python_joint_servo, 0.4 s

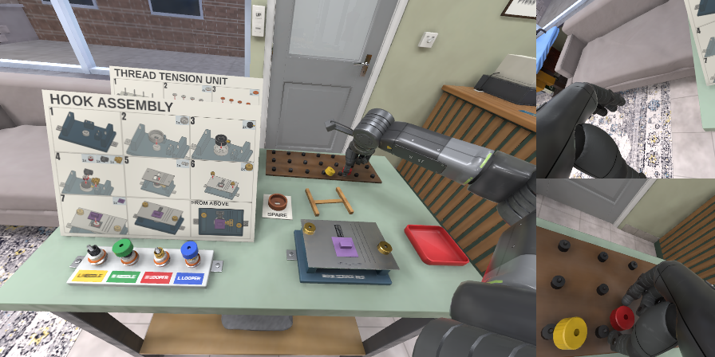R joints 135 82 -126 98 -121 77 -106, 484 -565 24, 0 0 -100, 57 -82 0, 21, tips 15 22 124, 15 72 125, 7 44 74, -10 40 66, -21 39 60. L joints 132 68 -67 100 92 -109 32, 418 369 313, 0 0 -100, -100 0 0, 96, tips 15 12 123, 21 -106 124, 4 -106 125, -13 -107 122, -28 -104 102. Torso joints 184. Base. Head -29 32. Camera 152 -44 416, 65 -41 -64, -48 -88 8
right.servo_j([2.358, 1.430, -2.194, 1.713, -2.107, 1.347, -1.851])
right.gripper.move(0.021)
right.move_thumb(0.015, 0.022, 0.124)
right.move_index(0.015, 0.072, 0.125)
right.move_middle(0.007, 0.044, 0.074)
right.move_ring(-0.010, 0.040, 0.066)
right.move_little(-0.021, 0.039, 0.060)
left.servo_j([2.298, 1.182, -1.167, 1.746, 1.599, -1.902, 0.563])
left.gripper.move(0.096)
left.move_thumb(0.015, 0.012, 0.123)
left.move_index(0.021, -0.106, 0.124)
left.move_middle(0.004, -0.106, 0.125)
left.move_ring(-0.013, -0.107, 0.122)
left.move_little(-0.028, -0.104, 0.102)
torso.move(0.184)
base.move(0.000, 0.000, 0.000)
head.move(-0.505, 0.560)

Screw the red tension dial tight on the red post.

right.gripper.move(0.010)
right.move_thumb(0.015, 0.030, 0.124)
right.move_index(0.015, 0.064, 0.125)
right.move_little(-0.022, 0.039, 0.059)
head.move(-0.504, 0.560)
